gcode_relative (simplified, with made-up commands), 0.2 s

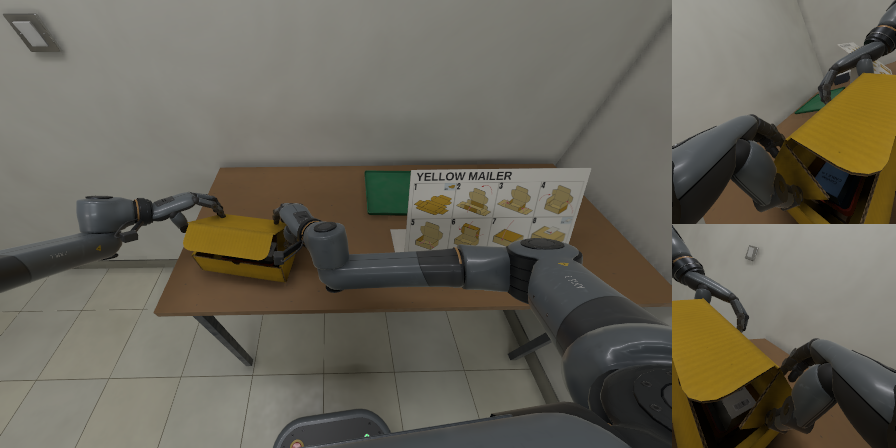R 568 75 862, 31 34 -89, 89 22 40, 51, tips 17 12 124, 27 79 125, 6 81 124, -16 81 121. L 628 273 855, 6 -46 -88, -63 67 -39, 52, tips 17 -12 124, 27 -81 125, 6 -81 125, -16 -81 121. Base. Head -7 49. Camera 127 -9 1376, 66 -8 -75, -12 -99 0

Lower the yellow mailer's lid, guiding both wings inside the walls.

T1 G91 G1 X-9.3 Y-6.5 Z33.5 A-0.7 B-0.2 C0.2 S49.2
T1 M100 (thumb) 0.6 0.8 -1.1
T1 M100 (index) -0.2 1.5 -1.0
T2 G91 G1 X0.0 Y0.0 Z0.0 A0.0 B0.0 C0.0 S49.9
